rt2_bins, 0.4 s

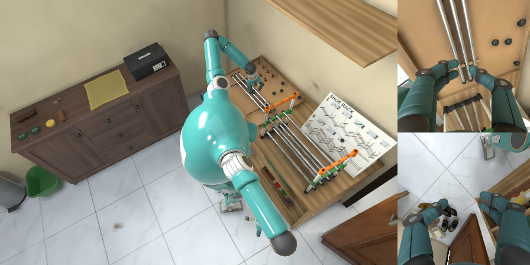R 124 -393 636, -1 2 -100, 34 94 2, 59, tips 0 -39 145, 12 37 146, -12 37 146. L 325 424 867, 24 6 -97, 97 4 24, 18, tips 0 18 145, 12 -17 146, -12 -17 146. Base. Camera -58 -638 2115, -4 55 -84, 98 -14 -14

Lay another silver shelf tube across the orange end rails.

0 128 128 128 128 128 128 134 128 128 128 128 128 128 128 128 128 110 155 84 120 117 173 218 128 128 128 128 128 128 128 128 128 128 128 128
